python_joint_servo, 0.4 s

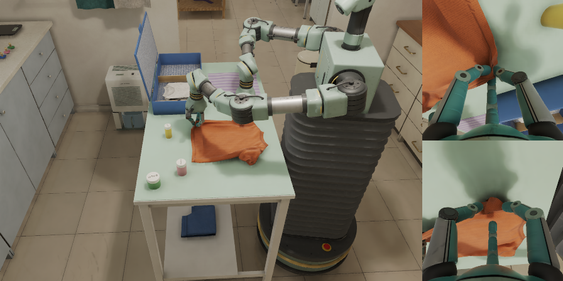R joints 89 24 -102 117 111 -92 -27, 403 -59 896, 0 3 -100, -85 53 2, 40, tips 0 -28 146, 24 14 146, -24 14 146. L joints 79 7 -83 58 109 -101 -81, 621 21 887, 6 -6 -100, 95 30 4, 4, tips 0 7 148, 10 -6 147, -7 -7 148. Torso joints 378. Base. Camera 397 1230 1855, 9 -74 -66, -99 -12 -1
right.servo_j([1.553, 0.425, -1.782, 2.043, 1.933, -1.613, -0.466])
right.gripper.move(0.040)
right.move_thumb(0.000, -0.028, 0.146)
right.move_index(0.024, 0.014, 0.146)
right.move_middle(-0.024, 0.014, 0.146)
left.servo_j([1.384, 0.123, -1.452, 1.011, 1.895, -1.758, -1.416])
left.gripper.move(0.004)
left.move_thumb(0.000, 0.007, 0.148)
left.move_index(0.010, -0.006, 0.147)
left.move_middle(-0.007, -0.007, 0.148)
torso.move(0.378)
base.move(0.000, 0.000, 0.000)

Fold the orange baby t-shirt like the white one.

right.servo_j([1.604, 0.461, -1.769, 2.059, 1.997, -1.627, -0.492])
left.gripper.move(0.000)
left.move_thumb(0.000, -0.003, 0.142)
left.move_index(0.000, 0.001, 0.141)
left.move_middle(0.005, 0.003, 0.140)
